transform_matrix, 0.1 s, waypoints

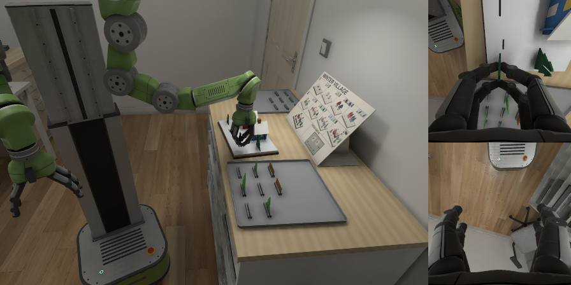R 367 -125 1006, 0 0 -100, 0 100 0, 126, tips 18 -74 147, 18 74 147, -18 74 147, -18 -74 147. L 277 558 937, 1 -2 -100, 29 96 -1, 0, tips 19 6 146, 18 -6 146, -18 -6 146, -18 4 145. Base. Camera 982 42 1524, -72 40 -57, 46 89 3
right matrix: -1.000 0.000 -0.002 0.367 0.000 1.000 -0.001 -0.125 0.002 -0.001 -1.000 1.006; gripper: 0.126; thumb: 0.018 -0.074 0.147; index: 0.018 0.074 0.147; middle: -0.018 0.074 0.147; ring: -0.018 -0.074 0.147
left matrix: -0.958 0.287 0.008 0.277 0.287 0.958 -0.015 0.558 -0.012 -0.012 -1.000 0.937; gripper: 0.000; thumb: 0.019 0.006 0.146; index: 0.018 -0.006 0.146; middle: -0.018 -0.006 0.146; ring: -0.018 0.004 0.145
base: 0.000 0.000 0.000

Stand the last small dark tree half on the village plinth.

right matrix: -1.000 0.000 -0.001 0.367 0.000 1.000 0.000 -0.125 0.001 0.000 -1.000 1.006
left matrix: -0.961 0.276 0.005 0.250 0.276 0.961 -0.015 0.572 -0.009 -0.013 -1.000 0.921; thumb: 0.019 -0.016 0.132; index: 0.018 0.028 0.123; middle: -0.018 0.027 0.123; ring: -0.018 -0.028 0.122
base: 0.001 0.000 -0.001
